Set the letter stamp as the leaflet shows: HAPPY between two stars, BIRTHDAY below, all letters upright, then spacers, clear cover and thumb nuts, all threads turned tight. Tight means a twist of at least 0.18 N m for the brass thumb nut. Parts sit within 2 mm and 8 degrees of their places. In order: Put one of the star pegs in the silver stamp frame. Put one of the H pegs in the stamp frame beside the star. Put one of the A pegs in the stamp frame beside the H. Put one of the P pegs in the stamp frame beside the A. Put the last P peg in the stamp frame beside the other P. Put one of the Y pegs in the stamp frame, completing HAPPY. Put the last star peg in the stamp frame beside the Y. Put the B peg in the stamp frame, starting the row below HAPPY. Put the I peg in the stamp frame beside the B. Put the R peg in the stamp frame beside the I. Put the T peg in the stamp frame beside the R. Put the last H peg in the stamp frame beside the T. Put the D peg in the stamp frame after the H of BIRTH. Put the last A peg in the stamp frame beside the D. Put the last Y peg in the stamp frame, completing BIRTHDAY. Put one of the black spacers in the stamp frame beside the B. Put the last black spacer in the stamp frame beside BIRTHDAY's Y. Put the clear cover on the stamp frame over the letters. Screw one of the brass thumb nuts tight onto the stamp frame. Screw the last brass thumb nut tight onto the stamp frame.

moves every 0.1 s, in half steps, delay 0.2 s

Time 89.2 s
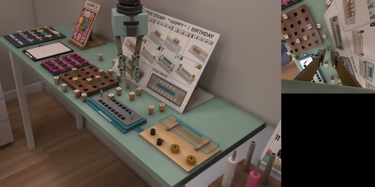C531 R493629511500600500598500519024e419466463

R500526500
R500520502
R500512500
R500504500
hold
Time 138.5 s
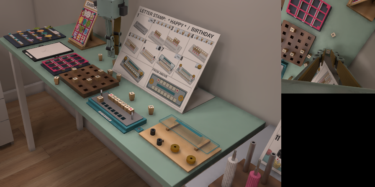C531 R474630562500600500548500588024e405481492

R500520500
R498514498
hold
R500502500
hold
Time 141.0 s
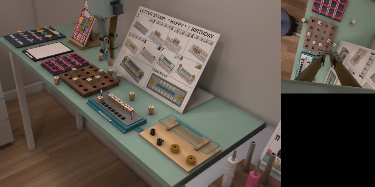C531 R473616521501600502563498578016e404452468

R495500385496516503500
R494500387496514501500
R495502391496512501500
R495508401496510503500
R498528429495506503500
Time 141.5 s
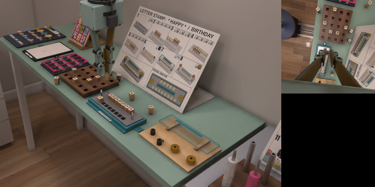C531 R472616490501600502573498569016e406442451

R498546460
R499546486
R502532498498500498500
R500518502
R498512500
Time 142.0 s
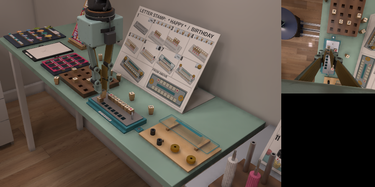C531 R472625476499600500575501566016e411443444

hold
R500500500
hold
hold
R500510500
R500522500
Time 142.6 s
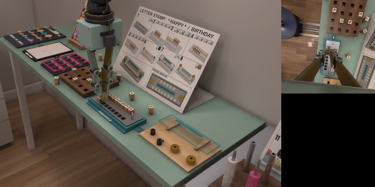C531 R471627476500600500575500566016e412445445

R500526502
R500522500
R500516500
R500512500
hold
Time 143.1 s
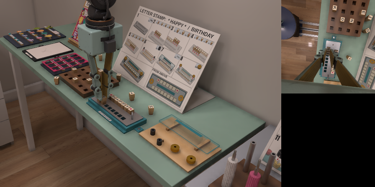C531 R472631476500600500575500566016e415448446

hold
R500504500500500500510
R500504500500500500508
hold
hold
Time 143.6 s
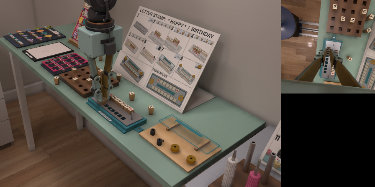C531 R472633476500600500575500566016e415449446

hold
hold
R500492500
R500480500
R498464511
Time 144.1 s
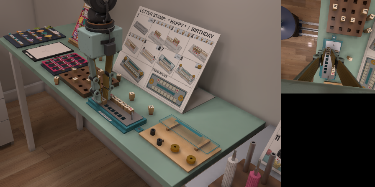C531 R472633476500600500575500566024e415449447

R496450529500502500500
R491456559500506500500
R490478592500510500500
R487498611498514500500
R486502617498518502500
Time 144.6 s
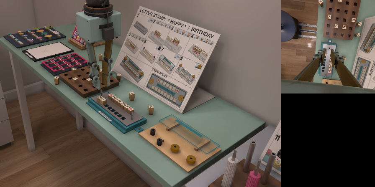C531 R470623483501600501577499564024e409444448

R486500615502520500500
R486502615502520500500
R484502615502522500500
R486502617504522499500
R486502615504520499500
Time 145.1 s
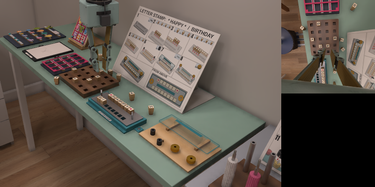C531 R466623517500600498588501548024e404451466

R488500615504520499500
R486502613504522499500
R486502615504522499500
R486502615504518499500
R488502615504516497500
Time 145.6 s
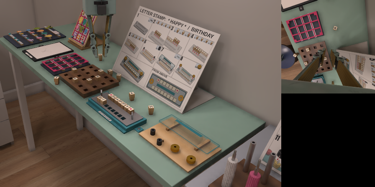C531 R461623549499600498596501528024e399462484

R487506600504514497500
R490518582504508499500
R494524554
R499528525
R501524506
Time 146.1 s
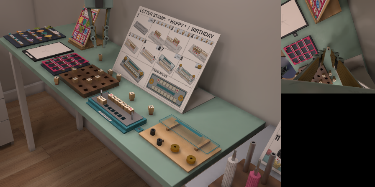C531 R458625576499600498599501516024e395477499

R502516500
R502508498504500499500
hold
hold
hold
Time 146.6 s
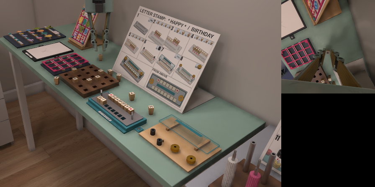C531 R457629578500600500599500516024e395481501

R500508500
R502518502
R502526502500502500500
R502526500
R500522498
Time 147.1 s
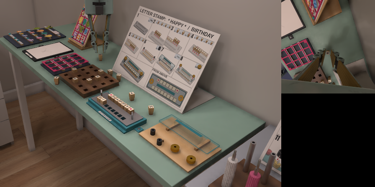C531 R458631578500600500599500516024e395482501

R500514500
R500504500
hold
hold
R500500500500500500489
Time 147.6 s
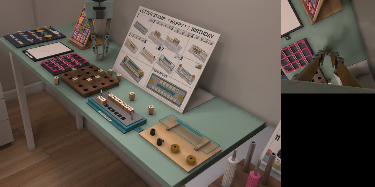C531 R458636578500600500599500515024e396485502

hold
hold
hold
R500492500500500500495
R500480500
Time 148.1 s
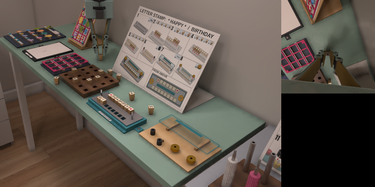C531 R458636578500600500599500515016e396485502

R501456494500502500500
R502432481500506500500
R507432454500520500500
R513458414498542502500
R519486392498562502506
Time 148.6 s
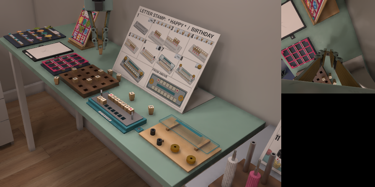C531 R458624574501600501599499511017e395477499

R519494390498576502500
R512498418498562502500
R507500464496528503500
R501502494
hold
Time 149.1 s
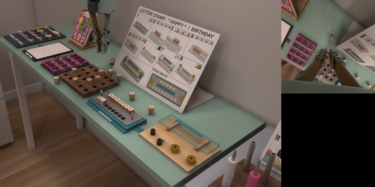C531 R463621550501600502591500458013e398461484

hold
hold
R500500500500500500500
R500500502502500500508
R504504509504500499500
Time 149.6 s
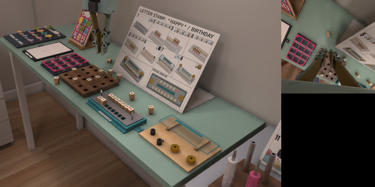C531 R463621550500600500591500458013e398462484

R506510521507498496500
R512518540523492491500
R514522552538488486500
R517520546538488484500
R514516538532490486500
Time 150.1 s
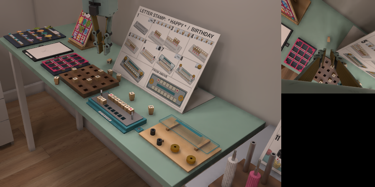C531 R464624557504599512592501462021e399463484

R511516533526492489500
R510520520519496492500
R506522509511498496500
R503516504
R500510502
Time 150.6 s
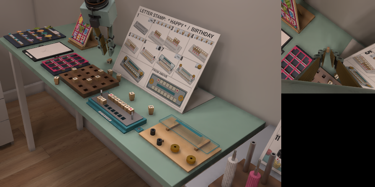C531 R467630565511593534595500468021e401462482

R500506500
hold
hold
hold
R500512500
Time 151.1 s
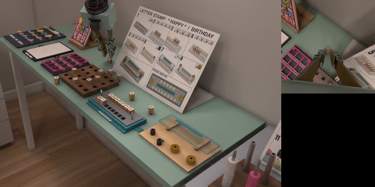C531 R468632566512593536595500469021e402464482

R500524500500502500500
R500532500
R498530500
R500524500
R500516500
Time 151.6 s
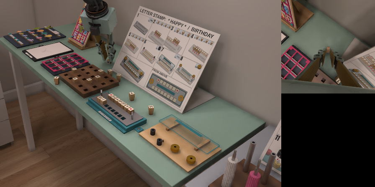C531 R468637566512593535595500468021e403467484

hold
hold
hold
R500500500500500500492
hold
hold
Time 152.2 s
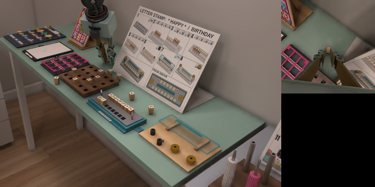C531 R467640566512593536595500468021e404469485

hold
R500494500
R500480500500500500495
R501456496498498498500
R502428489491496498500
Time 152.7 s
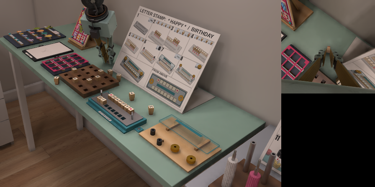C531 R468639566512593536595500468016e404469484

R502426481485496497500
R504454471476494494500
R508480466472490491500
R509484465472490491500
R509480465471492489500
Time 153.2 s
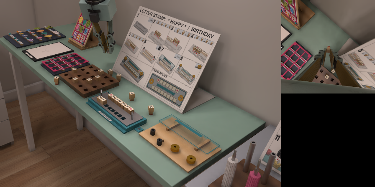C531 R468624560514596526596493473016e398459481

R511482463469492490500
R512490447459486488500
R517498429446482486500
R521502418436480486500
R526500403424476485500
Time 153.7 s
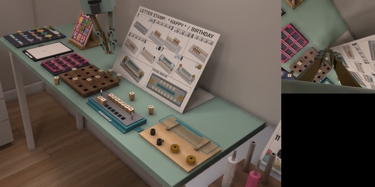C531 R471620548521598500597479490016e394457484

R528500393414474487500
R527498391408476490500
R527498389405478494500
R524506395409482496500
R522518408418486498500
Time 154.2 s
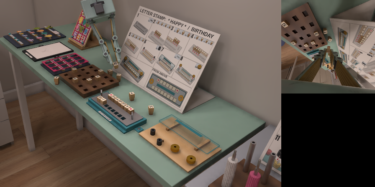C531 R479620520535576446593479530016e394473497

R517540431438490498500
R510554457459494498500
R504550479
R500538492491498498500
R500524498
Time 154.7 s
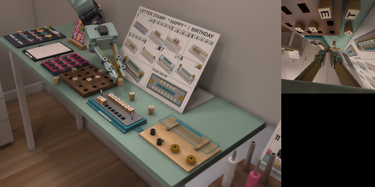C531 R483627502540541418590499544016e400505509

R500514500
hold
hold
R500502500
R500510500
